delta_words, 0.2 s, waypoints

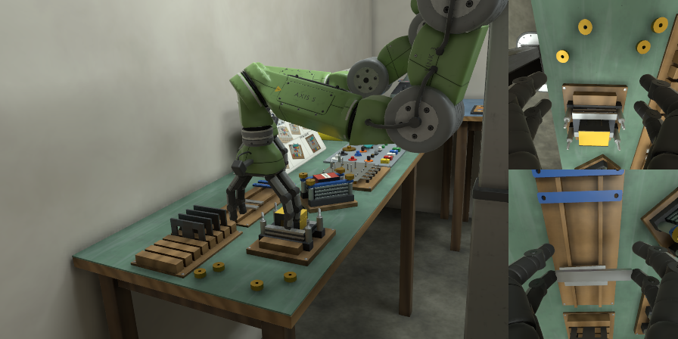R 1 362 1244, 0 100 0, 86 1 -50, 89, tips 18 -52 147, 18 53 147, -18 55 146, -18 -54 146. L -5 341 834, 1 100 1, -87 1 50, 106, tips 18 61 147, 18 -61 146, -18 -61 146, -18 61 147. Base. Camera 464, -2 28 96, 100 7 0

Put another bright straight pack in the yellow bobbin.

R right 45 up 18 near 1 tipaway 0 close 1t500499500i500499500m500495500r500505500 L left 49 up 4 away 18 tipaway 0 close 1t500500500i500500500m500500500r500500500 B500500500
